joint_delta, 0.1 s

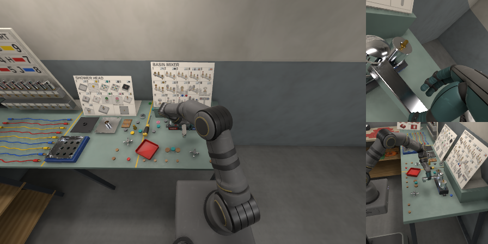R joints -18 42 19 87 -46 79 137, 479 141 909, 0 0 -100, 12 -99 0, 38, tips 13 12 104, 20 63 105, 6 63 105. Torso joints 558. Base. Head 0 50. Camera 17 160 1526, 64 0 -77, 0 -100 0

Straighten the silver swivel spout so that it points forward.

R504459505490516537466494t499506499i500500500m500500500 B500500500
